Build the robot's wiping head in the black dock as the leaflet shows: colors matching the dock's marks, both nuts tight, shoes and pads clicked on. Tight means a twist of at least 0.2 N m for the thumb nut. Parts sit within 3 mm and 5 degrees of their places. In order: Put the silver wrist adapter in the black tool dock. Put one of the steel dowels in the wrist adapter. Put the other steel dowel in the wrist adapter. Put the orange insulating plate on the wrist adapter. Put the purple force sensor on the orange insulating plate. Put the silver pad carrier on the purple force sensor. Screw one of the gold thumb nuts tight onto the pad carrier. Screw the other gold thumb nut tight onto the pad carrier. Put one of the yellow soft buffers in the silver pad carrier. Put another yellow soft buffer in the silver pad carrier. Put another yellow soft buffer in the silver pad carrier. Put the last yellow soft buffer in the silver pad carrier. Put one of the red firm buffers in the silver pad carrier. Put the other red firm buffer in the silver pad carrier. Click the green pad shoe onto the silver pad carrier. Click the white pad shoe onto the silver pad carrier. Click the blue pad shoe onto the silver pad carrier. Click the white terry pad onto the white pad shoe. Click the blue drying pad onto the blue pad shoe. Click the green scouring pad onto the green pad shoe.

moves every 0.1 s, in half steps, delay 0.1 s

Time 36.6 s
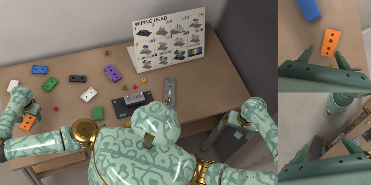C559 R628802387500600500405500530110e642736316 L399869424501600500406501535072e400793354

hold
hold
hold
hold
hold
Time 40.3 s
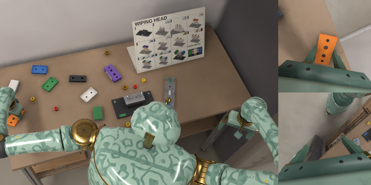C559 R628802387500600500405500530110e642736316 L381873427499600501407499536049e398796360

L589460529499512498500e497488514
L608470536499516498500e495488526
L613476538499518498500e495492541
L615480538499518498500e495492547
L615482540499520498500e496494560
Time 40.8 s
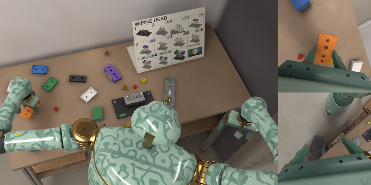C559 R628802387500600500405500530110e642736316 L405864435499600500412499547049e397793367

L615482540500520500500e498494570
L615480538500520500500e501498577
L612480537499522498500e507502581
L610480537499522498500
L612484537499522498500
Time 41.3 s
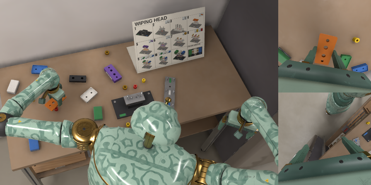C559 R628802387500600500405500530110e642736316 L435860445500600500422500563049e399792387

L613480538501522497500
L612480537502524499500
L612480537500522500500
L612482537500522500500
L613482534499522498500
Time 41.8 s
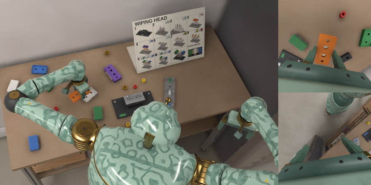C559 R628802387500600500405500530110e642736316 L464855455500600500436500577049e409792414

L613480528501522497500e569490591
L613480519502520499500e572484583
L617480511502520499500
L619480501499520498500
L618480493499518498500
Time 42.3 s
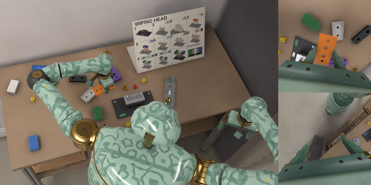C559 R628802387500600500405500530110e642735316 L494851461500600500452500588049e430789436

L617480485502518499500
L613484480502516499500
L605490481499514498500
L580502485499510498500
L552512490499506498500
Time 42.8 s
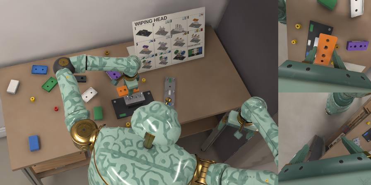C559 R628802387500600500405500530110e642735316 L523847457500600500465500594049e453787448

L524512495
hold
hold
hold
hold
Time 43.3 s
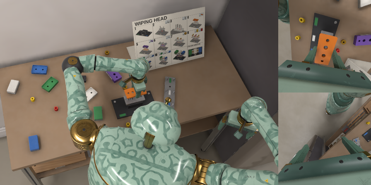C559 R628802387500600500405500530110e642735316 L528849456500600499467501594049e456788449

L499500498
L498502496502502499500
L498504496
L498506496
L499508498
L500510500
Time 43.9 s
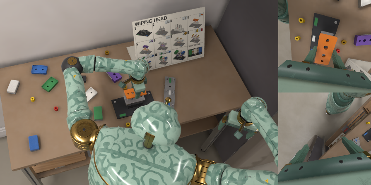C559 R628802387500600500405500530110e642735316 L527850456501600500467500595049e456789448

L500512500
L499512498
L499510498
L500510500
L500510500
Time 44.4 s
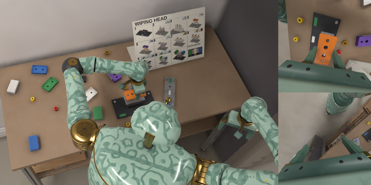C559 R628802387500600500405500530110e642735316 L527853456500600500467500595049e456791449

L500508500
L499504498
L499502498
L500502500
L500504500
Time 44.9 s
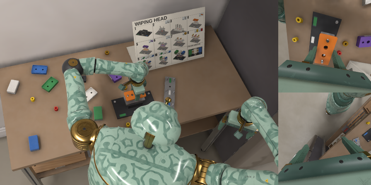C559 R628802387500600500405500530110e642735316 L527855456501600500467500595049e456792449

L500504500
L499506498
L500508500
L500510500
L500510500
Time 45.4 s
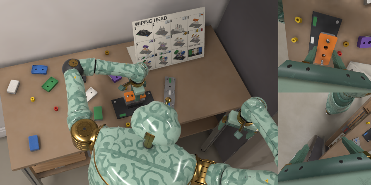C559 R628802387500600500405500530110e642735316 L527857456500600500467500595049e456793449

L499512498
L499512498
L500510500
L500510500
L500510500
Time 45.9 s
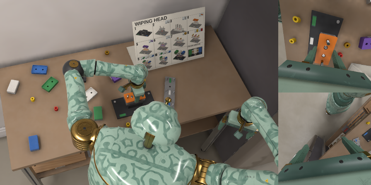C559 R628802387500600500405500530110e642735316 L527860456500600500467500595049e456795448

L500510500
L500510500
L499512498
L499510498
L500508500
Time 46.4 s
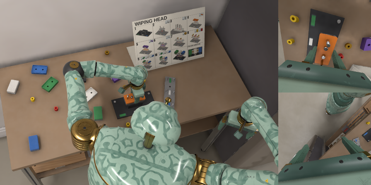C559 R628802387500600500405500530110e642735316 L527863456500600500467500595049e456797448

hold
hold
hold
L500500500
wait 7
L500500500500500500510
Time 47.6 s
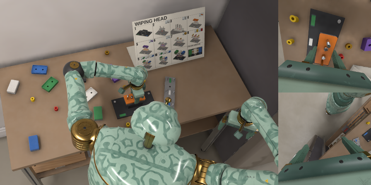C559 R628802387500600500405500530110e642735316 L527863456500600500467500595049e456797448

L500500500500500500509
hold
hold
L499492498
L499472498
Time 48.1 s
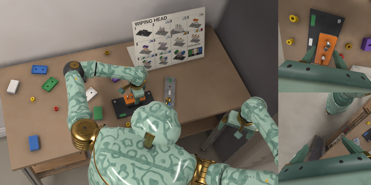C559 R628802387500600500405500530110e642735316 L527863456500600500467500595058e456797448

L498450501502502499500
L496428510502508499500
L488424524500518500500
L478456546499532503500
L470498564499542503500
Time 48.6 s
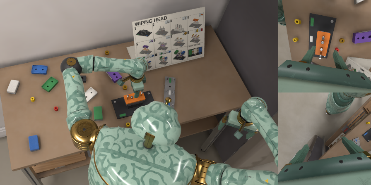C559 R628802387500600500405500530110e642735316 L525848461501600501480499598058e454789448

L468522571500550500500
L467528567502554499514
L465528562503554501500
L463526558503554501500
L461528557503556501500
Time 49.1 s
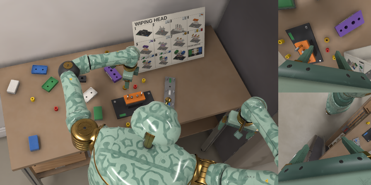C559 R628802387500600500405500530110e642735316 L516854478500600500527500596072e451797447

L459528558503556501500
L456528557502554499500
L453528556502552499500
L453530554503548501500
L454528551503544501500
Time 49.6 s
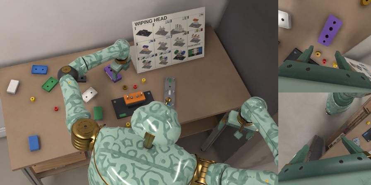C559 R628802387500600500405500530110e642735316 L505862492500600500568500573072e450804446

L461522542503532501500
L472516531503522501500
L485508517
hold
L500500500500500500500
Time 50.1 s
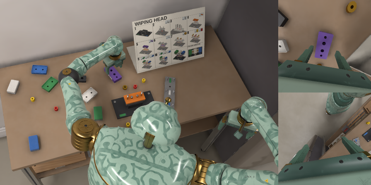C559 R628802387500600500405500530110e642735316 L499865499500600501580500560072e450807445

L499500498
hold
L499504498
L496522495
L493538494500498500500
L494546496
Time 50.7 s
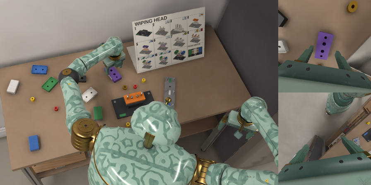C559 R628802387500600500405500530110e642735316 L498869499500600500580500560072e450809445

L497540499
L499522498
L499506498
hold
L500500500499500498460
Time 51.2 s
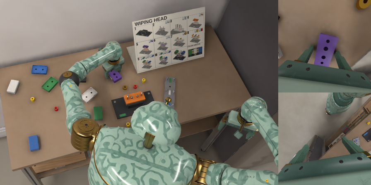C559 R628802387500600500405500530110e642735316 L498875498500600500579500561072e450811444

L500498500499500498460
L500498500500500500460
L500498500500500500490
L500498500500500500490
L500498500502500499490
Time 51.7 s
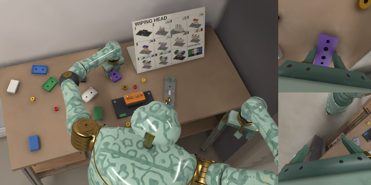C559 R628802387500600500405500530110e642735316 L497875498501600500579500561050e451812444

hold
L499498498
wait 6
L500496500
hold
hold
L499494498500498500500
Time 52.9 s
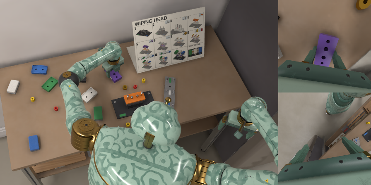C559 R628802387500600500405500530110e642735316 L497875498501600501579499561050e450812444

L501472497500494500500
L505446496500486500500
L517426484498472501500
L529420471498460501500
L543432457498452501500
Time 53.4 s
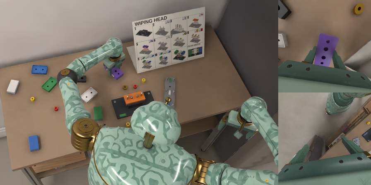C559 R628802387500600500405500530110e642735316 L501862496501600501566499575050e449805445

L554450446498448501500
L558464440498444501500
L557470438498444501500
L554472435498444501500
L551472430497444499500
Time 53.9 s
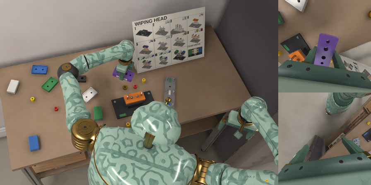C559 R628802387500600500405500530110e642735316 L515852481500600501524499597050e451797447

L545472425497444499500
L542472423497446499500
L540474419498450501500
L537480420498454501500
L528494437498464501500
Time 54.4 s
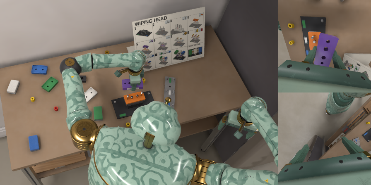C559 R628802387500600500405500530110e642735316 L526846460500600501474499597050e455788448

L519508456497476499500
L510510477
L503502490500496500500
hold
L499498498500500500500
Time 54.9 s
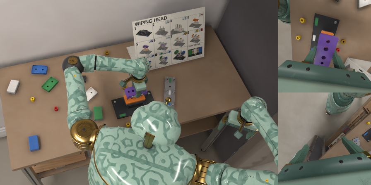C559 R628802387500600500405500530110e642735316 L528847456500600500467500594050e456787449

hold
L499502498
L497504499
L497506499
L498508501
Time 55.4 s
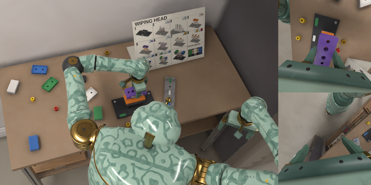C559 R628802387500600500405500530110e642735316 L528849456500600500467500594050e456788449

L500510500
L499510498
L499510498
L499510498
L500510500
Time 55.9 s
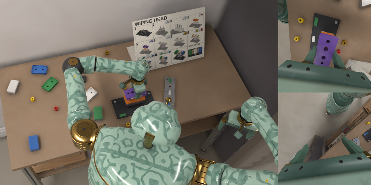C559 R628802387500600500405500530110e642735316 L528852456500600500467500594050e456790449

L500508500
L500506500
L499504498
L499502498
L499502498
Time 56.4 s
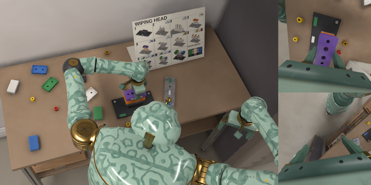C559 R628802387500600500405500530110e642735316 L528854456500600500467500594050e456792449

L500502500
L500502500
L500506500
L499508498
L499510498
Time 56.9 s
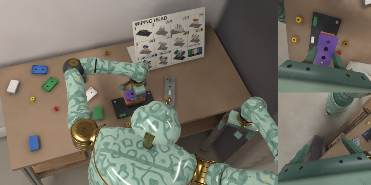C559 R628802387500600500405500530110e642735316 L528856456500600500467500594050e456793449

L500508500
L500510500
L501510497
L501510497
L500508500
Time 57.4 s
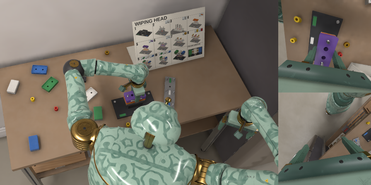C559 R628802387500600500405500530110e642735316 L528859456500600500467500594050e457795449

L500508500
L500508500
L499506498
L499506498
hold
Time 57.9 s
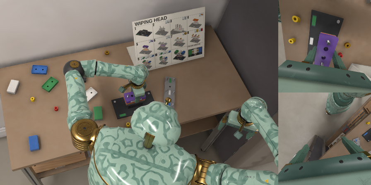C559 R628802387500600500405500530110e642735316 L528860456500600500467499594050e457796449

hold
L500498500500500500500
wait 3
L500500500500500500510
L500500500500500500508
hold
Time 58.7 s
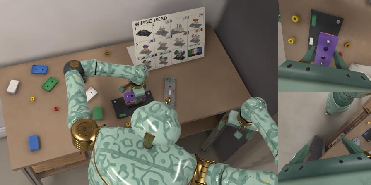C559 R628802387500600500405500530110e642735316 L528860456500600500467499594058e457796449

hold
L499490498
L499466498
L504446500499506498500
L520438507499520498500
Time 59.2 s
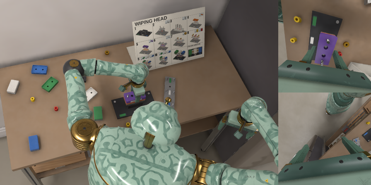C559 R628802387500600500405500530110e642735316 L528853456501600500470500595058e456792449

L538450513500536500500
L554474517500548500500
L560498521500556500500
L560508521500560500500
L557510518502562499522
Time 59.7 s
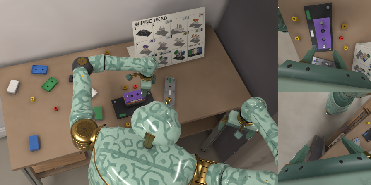C559 R628802387500600500405500530110e642735316 L541849461500600499511501599058e469792451

L554512517502564499500
L552514518502564499500
L551514518502564499500
L551514518502564499500
L551514518501564497500
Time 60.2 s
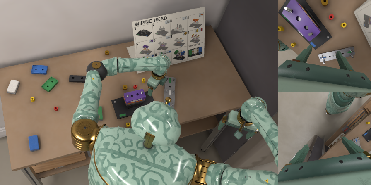C559 R628802387500600500405500530110e642735316 L555852465500600499563501577080e484799450

L551514518501562497500
L551516518504562498500
L552516518504562498500
L554520517502562499500
L555524519502562499500
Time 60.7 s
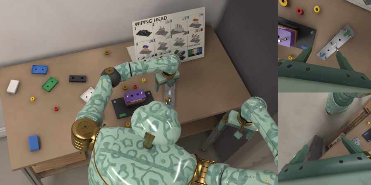C559 R628802387500600500405500530110e642735316 L568856470500600499595500532080e500804446

L551532518504558498500
L543536515504550498500
L525536509502538499500
L510530504502524499500
L503516503
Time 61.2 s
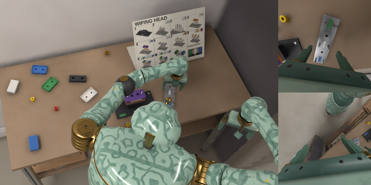C559 R628802387500600500405500530110e642735316 L577865473500600499600500492080e513808439

hold
L500500500501500497500
hold
hold
L496522500
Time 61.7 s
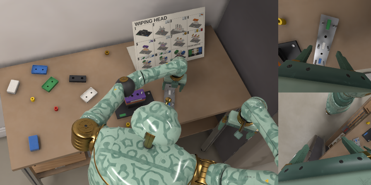C559 R628802387500600500405500530110e642735316 L577866473501600499600499491080e513809439

L491544499501500502500
L492554501
L496546500502498499500
L499528498502498499500
hold
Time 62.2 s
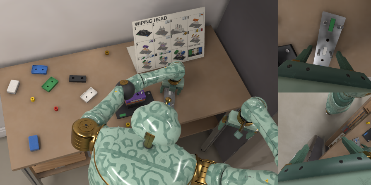C559 R628802387500600500405500530110e642735316 L576876473500600500600500492080e513814437

L500502500500500500460
L500502500500500500460
L500500500500500500460
L502500499499500498490
L502500499499500498490
L500500500500500500490
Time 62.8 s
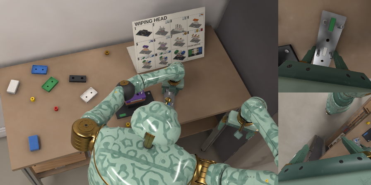C559 R628802387500600500405500530110e642735316 L576876473500600500600500492058e513814437

hold
hold
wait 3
L500478500499494498500
L497456499499484498500
L493436499500470500500
